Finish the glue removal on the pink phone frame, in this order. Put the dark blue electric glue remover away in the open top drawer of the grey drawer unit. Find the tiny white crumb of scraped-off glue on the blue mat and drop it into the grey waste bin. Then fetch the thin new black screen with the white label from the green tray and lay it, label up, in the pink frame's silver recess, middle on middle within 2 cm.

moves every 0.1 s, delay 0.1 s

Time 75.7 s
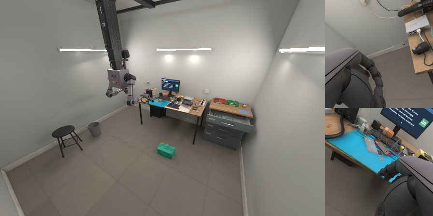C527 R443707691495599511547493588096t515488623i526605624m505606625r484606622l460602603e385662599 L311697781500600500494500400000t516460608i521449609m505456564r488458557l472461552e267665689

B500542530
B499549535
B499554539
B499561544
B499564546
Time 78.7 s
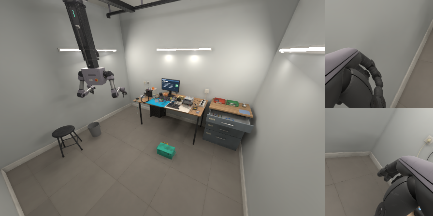C527 R296707780490599506490493599096t515488623i526605624m505606625r484606622l460602603e300662672 L135701781500600497547497412000t516460608i521449609m505456564r488458557l472461552e150664680

L489544484492510497500
L489547483492511497500
L488548481492511497500
L488547481492510497500
L488546482493509498500
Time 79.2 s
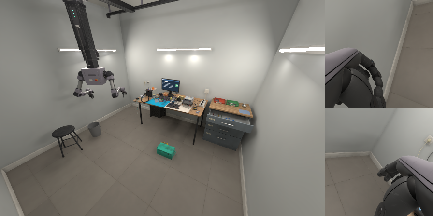C527 R296707780490599506490493599096t515488623i526605624m505606625r484606622l460602603e300662672 L130724771504598482530481406000t516461608i521449609m505456564r488458557l472461552e140659676

L489546481493508498500
L489547479493508498500
L490545478493507498500
L489545477493506499500
L489544477494506499500
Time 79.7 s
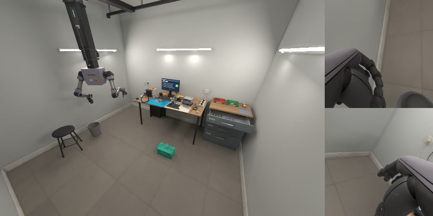C527 R296707780490599506490493599096t515488623i526605624m505606625r484606622l460602603e300662672 L123749760504595468514468406000t516461608i521449609m505456564r488458557l472461552e139661681

L489545476494505499500
L489545475494505500500
L490543476494504500500
L491543476495504500500
L490540477495503500500
